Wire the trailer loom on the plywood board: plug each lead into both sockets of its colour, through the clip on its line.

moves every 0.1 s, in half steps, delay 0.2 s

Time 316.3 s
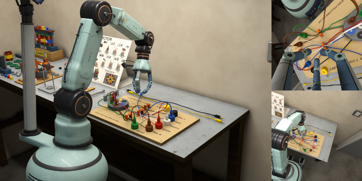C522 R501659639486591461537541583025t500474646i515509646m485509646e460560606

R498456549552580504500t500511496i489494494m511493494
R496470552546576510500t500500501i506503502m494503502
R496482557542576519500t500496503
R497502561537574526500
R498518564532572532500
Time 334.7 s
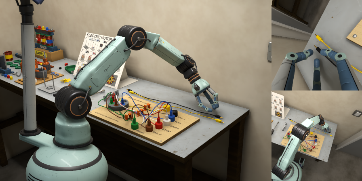C522 R589684632550573453446568550024t500480647i517510647m483510646e495591621

hold
hold
R502502501
R503504497
R507506494
R507506494500498500500
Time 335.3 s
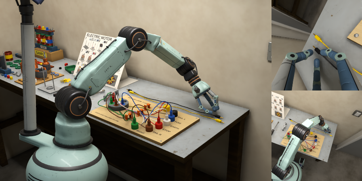C522 R589686631550573454446568550024t500480647i517510647m483510646e496592621

R507506494
R507506494
R509506495
R509506495
R507506492
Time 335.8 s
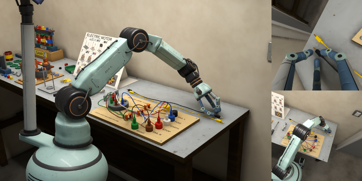C522 R591688630550573454446568549024t500480647i517510647m483510646e498593621

R504506495
R503508499
R500508500
R500508500
R500508500
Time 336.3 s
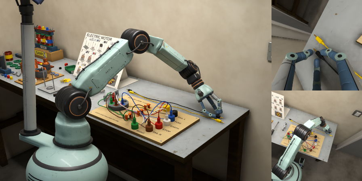C522 R592690629550573454446568549024t500480647i517510647m483510646e499595621

R500508500
R500508500
R500500500i500501500
Rm499501501
Ri500502500
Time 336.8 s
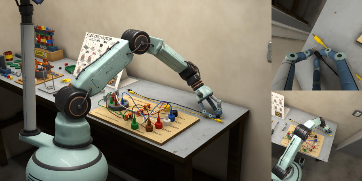C522 R592691629550573454446568549023t500480647i517508646m483509646e499596621

hold
hold
Rm500501500
Rt500505500i496498500m505498500
R500502500
R500504500t500505500
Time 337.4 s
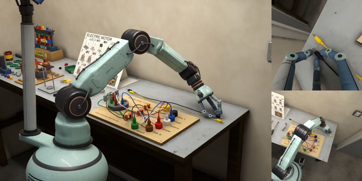C522 R592691629550573454446568549024t500480647i517510646m483509647e499596621

R500504500t500505500i496498500m505497500
R501504498t500505500i496498500m505498500
R501506498t500505500i500501500m501500500
R501506498t500505500
Rt500505500
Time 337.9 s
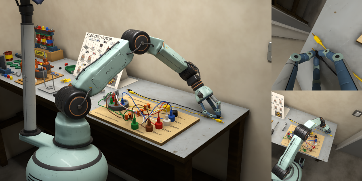C522 R592692629550573454446568549010t500488647i513506647m488505647e499596621

Rt500502499i497500500m505500499
Rt500505497i492497497m510496496
R500506500i491497497
Rt500506496i491497496m510496495
Rt500507497i490497496m511496495
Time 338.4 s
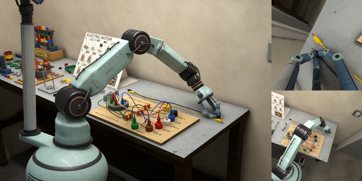C522 R592692629550573454446568549007t500491647i512505646m489504647e500596621

Rt500508496i489496495m512496494
Ri488496494m513495493
Rt500509495i487495493m514495492
Rt500510495i486495493m515494492
R500500500
R497486501
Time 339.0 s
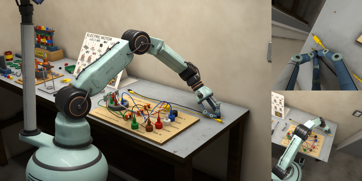C522 R592692629550573454446568549006t500491646i512504646m489504646e500596621

R493466506
R481436516502500501500
R470410527501500503500
R457388537502500505500
R447374545504502506500
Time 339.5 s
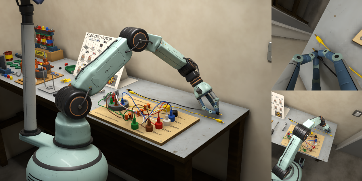C522 R590684631550574454446568550004t500494645i512505646m489504647e496591620

R438372552504502506500
R432380561504500506500
R423388572504500506500
R418400579503502508500
R414406584503502508500
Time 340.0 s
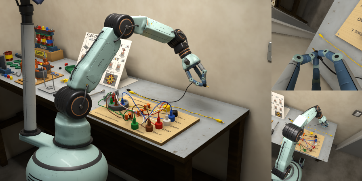C522 R575652644547577457443563552004t500495645i512505646m489504647e481576618

R411406587505502509500
R412410585508500507500
R413420586508500507500
R421452589508502507500
R433496591504504506500
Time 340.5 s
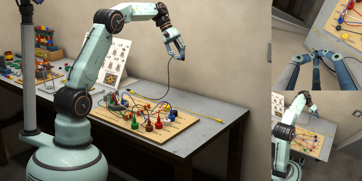C522 R551626666541582461439557555004t500495645i512505646m489504647e471573622

R442548595501506503500
R452588591498510499500
R460606566497518497500
R465616538496524494500
R468612498494526493500
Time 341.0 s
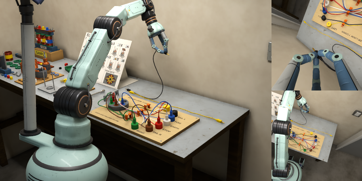C522 R533629690537584461440554559004t500495645i512505646m489504647e469585638

R469602464490524492500
R469586438489516491500
R470572421486504492500
R469558412488494493500
R469552407490488494500
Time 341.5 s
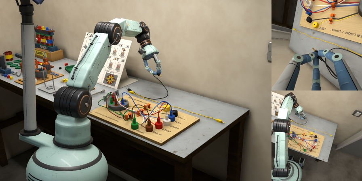C522 R524658687534578447458563565004t500495645i512505646m489504647e467589643

R467550405493486495500
R469548407497484497500
R476544415496484498500
R484542422496484498500
R491536436496482498500
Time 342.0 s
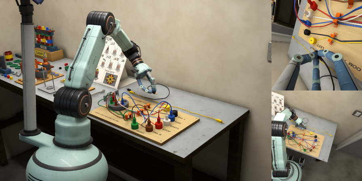C522 R515673659546571446455571555004t500495645i512505646m489504647e461573630

R499526450496482498500
R503518467498488499500
R504510480500494500500
R502506490
hold
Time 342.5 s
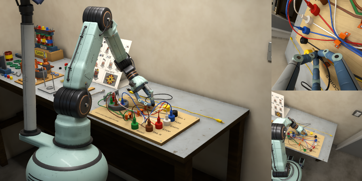C522 R515681646554569452450573546004t500495645i512505646m489504647e460570626

hold
hold
R502514501490494492500
R502526501483492484500
R500528500487494488500
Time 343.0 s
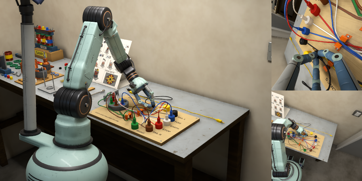C522 R515682645556568452449573545004t500495645i512505646m489504647e460570625

R500522500
hold
R500504500
hold
R500500500
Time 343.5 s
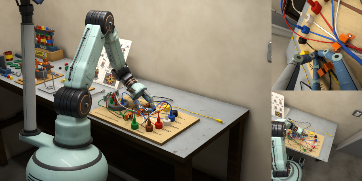C522 R515687644562560449453580537004t500495645i512505646m489504647e461576632

hold
hold
hold
hold
R505500493501500498500
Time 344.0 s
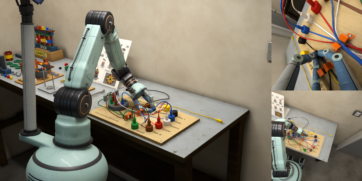C522 R515687644562560450453580537004t500495645i512505646m489504647e461576632

R513498488
R523498490502502501500
R528500494503504503500
R528496501503504503500
R522490505503504503500
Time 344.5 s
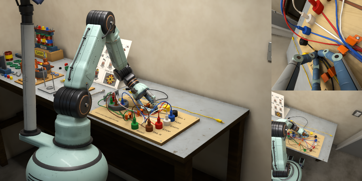C522 R520687642561561449453579539004t500495645i512505646m489504647e463575631

R516476509503504503500
R511460509505502504500i486494492m516494491
R503444508506502507500
R497436507505502509500
R497432507508500507500
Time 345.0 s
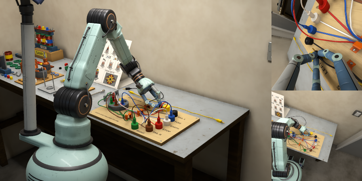C522 R524680644557565450451576543004t500495645i512505646m489504647e464573627

R500430504508500507500
R513436488508498507500
R532440470507496509500
R554444446506494507500
R571448427505494504500
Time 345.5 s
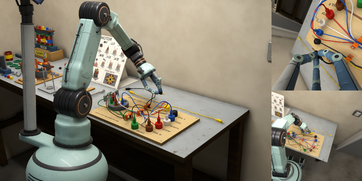C522 R525663644552573455445568548004t500495645i512505646m489504647e458563615

R576452419501492503500
R579452418500490500500
R576454419501488498500
R572458423498488499500
R552474446499490508500
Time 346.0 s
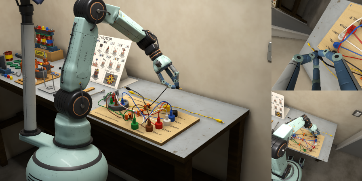C522 R545649624552576462439565546004t500495645i512505646m489504647e456557600

R527494472505490519500
R492522510513490538500
R463546537521490554500
R451558551533490563500
R453562552541490569500
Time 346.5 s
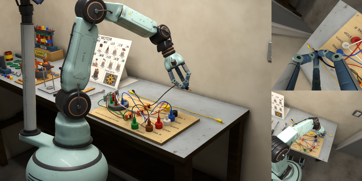C522 R551648617537588472422546543004t500495645i512505646m489504647e457556596

R472558538545494576500
R492554525549498587500
R512552513553498588500
R520550504553496578500
R514548497540498555500
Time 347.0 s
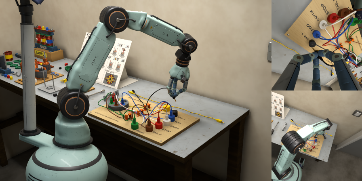C522 R542664629463591516417460539004t500495645i512505646m489504647e488572599

R505542498523498529500
R498532499
R498522499503500503500
R500510500i485495492m515493491
R500504500
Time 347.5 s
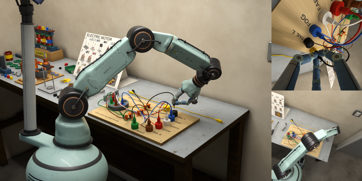C522 R544673629440573532431432526004t500495645i512505646m489504647e505587596

hold
hold
hold
R500504500494500498500
R501508503493500497500
R501510503494500498500
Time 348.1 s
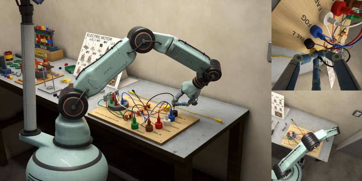C522 R544674629440573532432432526004t500495645i512505646m489504647e505588596

R500512500
R500512500
R500510500
R500510500
R500512500
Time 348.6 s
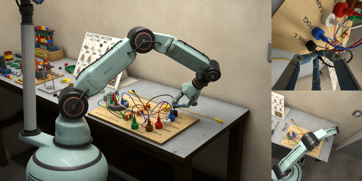C522 R544677629441575529431434529004t500495645i512505646m489504647e505588597

R500514500
R500516500
hold
R498506499t500504498i485493492m516493491
hold
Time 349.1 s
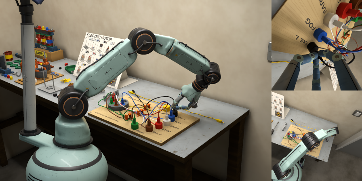C522 R544679629441575529431434529003t500496644i512506646m489504647e506589598

hold
R499500502498500499500t500503498i487494493m514494493
R499496502497500497500t500501499i495497497m506497497
R497490501493500486500t500499500i500501500m500501500
R495484502487502478500t500498500i502502500m498502500
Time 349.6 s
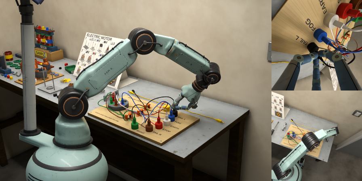C522 R544679629441575529430434529004t500496644i512506646m489504647e506589598

R490478503483502467500t500496500i503503500m496503500
R490478504480500459500t500489501i506505500m494505500
R489480506479500457500t500489501i506505500m495505499
R489484506478500459500t500491501i501502500m498503499
R491488505480500464500t500496501i499500500m500501500
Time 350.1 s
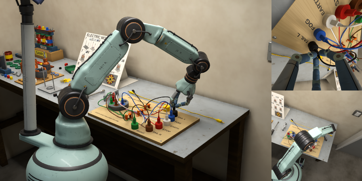C522 R543676629462590519417457537013t500491645i515508646m485506647e493576599

R493494506486500471500t500498501
R497498503492500484500
hold
R500500500498500499500
hold
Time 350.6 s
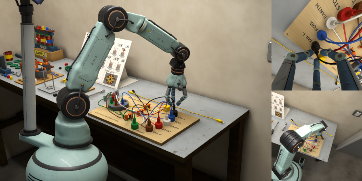C522 R541673630490599505409489541022t500481646i517510646m483509647e478566601

hold
R500504500t500505500i496498500m505498500
R500506500
Rt500505500i496498500m505498500
R497502501t500505500i496498500m505497500
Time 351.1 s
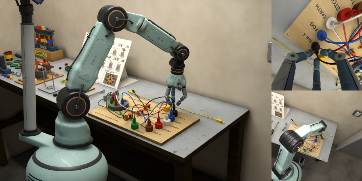C522 R541674630490599504409490541021t500482647i516509646m484509647e478566601

Rt500505500i496498500m505497500
R500504500t500505500i496497500m505497500
R500506500t500505500i496497500m505497500
R500510500t500499500i496497500m505497500
R500512500t500502499i497498499m504498498
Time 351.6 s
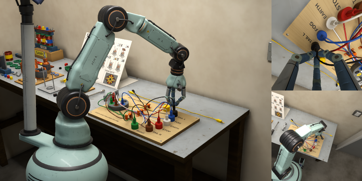C522 R541675630490599504409490541006t500490647i510506647m491505647e478566601

R500518500t500508496i491494495m510494494
R500520500t500513494i486492491m515492490
R500522500i485491491m516491490
Rt500512494
Ri485492491
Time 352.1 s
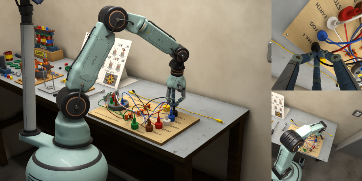C522 R541675630491599504409490541002t500492646i509505647m493504647e479566601

R498514499500500500500
hold
Rt500511494m515491490
R500504500t500506496i490495494m509495493
R500494500t500496499i500501498m498501498
R500484500t500489500i507505500m491505499
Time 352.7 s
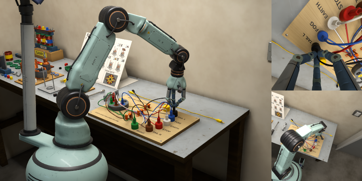C522 R541676630491599505409490541002t500492646i509505646m493504647e479567602

R498472499t500488500i508505500m489506500
R497462492i508505501
R495452485t500496501i504502501m495503501
R491436479500502500500m499501501
R487424480502506501500
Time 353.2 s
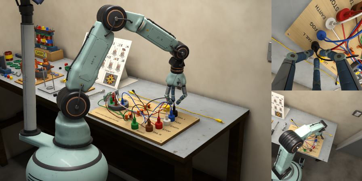C522 R541670629491599504409490541024t500480646i517510646m483509646e475564599

R483424495504522502500t500501500
R477432514504540502500
R468452537507562503500
R460464555511580505500
R456474560514588508500
